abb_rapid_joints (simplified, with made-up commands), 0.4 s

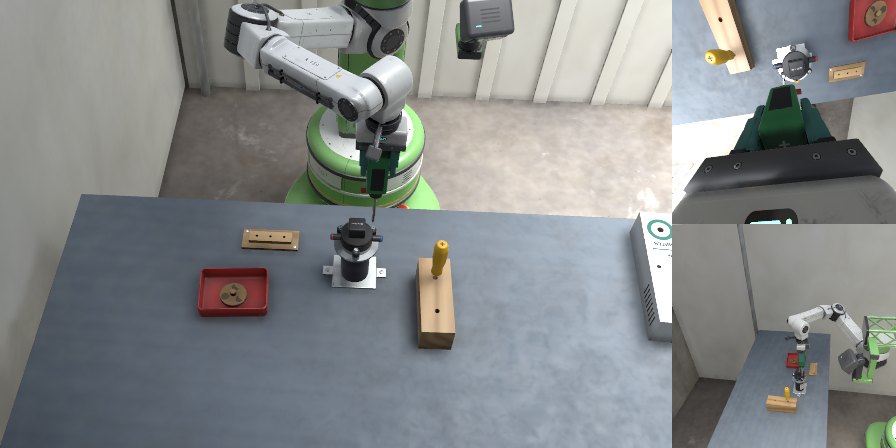R joints 55 113 -78 100 -66 97 48, 747 4 1193, -1 0 -100, 1 -100 0, 46. Torso joints 413. Base. Camera 1807 -57 2344, -62 -1 -78, -4 100 2
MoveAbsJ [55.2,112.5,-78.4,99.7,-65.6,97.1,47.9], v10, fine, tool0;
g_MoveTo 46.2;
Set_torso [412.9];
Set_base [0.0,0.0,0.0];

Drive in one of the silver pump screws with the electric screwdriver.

MoveAbsJ [55.2,111.9,-79.0,100.4,-66.3,96.2,48.5], v10, fine, tool0;
g_MoveTo 36.4;
Set_base [0.0,0.1,0.0];
